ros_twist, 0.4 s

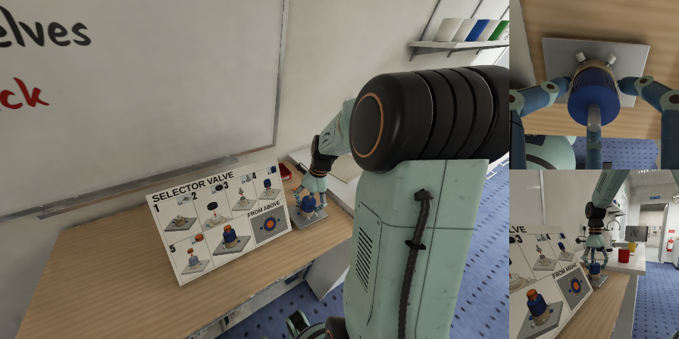R 327 -247 83, -1 0 -100, -50 -87 0, 62, tips 0 -39 146, 34 19 146, -34 19 146. Base. Camera 49 167 609, 67 -39 -63, -50 -86 0

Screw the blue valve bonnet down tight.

twist: {linear: {x: 0.000, y: 0.000, z: -0.002}, angular: {x: 0.00, y: 0.00, z: 1.22}}
gripper: {position: 0.049}
thumb: {thumb_x: 0.000, thumb_y: 0.010, thumb_z: 0.000}
index: {index_x: -0.009, index_y: -0.005, index_z: 0.000}
middle: {middle_x: 0.009, middle_y: -0.005, middle_z: 0.000}
cmd_vel: {linear: {x: 0.000, y: 0.000}, angular: {z: 0.000}}
